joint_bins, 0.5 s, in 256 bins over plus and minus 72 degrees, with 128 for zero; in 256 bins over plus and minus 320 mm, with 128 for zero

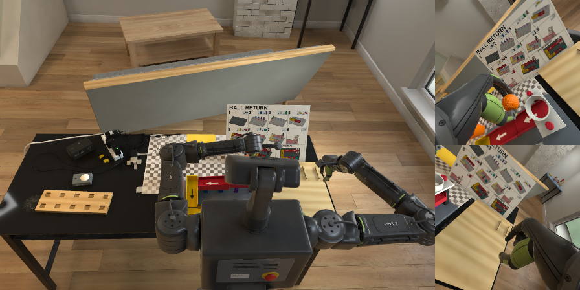R joints 104 92 -102 127 67 -63 41, 402 -376 225, -2 0 -100, 100 -1 -2, 15, tips 15 26 124, 15 68 126, 6 43 74, -10 40 66, -22 39 59. L joints 83 7 -83 94 45 -92 81, 504 -71 221, 2 0 -100, -100 3 -2, 35, tips 15 -21 124, 23 -70 125, 6 -71 125, -10 -42 56, -22 -41 51. Torso joints 383. Base. Camera -424 151 1247, 70 -6 -71, -4 -100 5

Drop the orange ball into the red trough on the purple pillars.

128 128 128 128 128 128 128 40 128 128 128 128 128 128 128 128 128 128 128 128 128 128 128 128 115 126 124 126 122 137 52 128 128 128 128 128 128 128 128 128 128 128 128 128 128 128 128 128 128 128
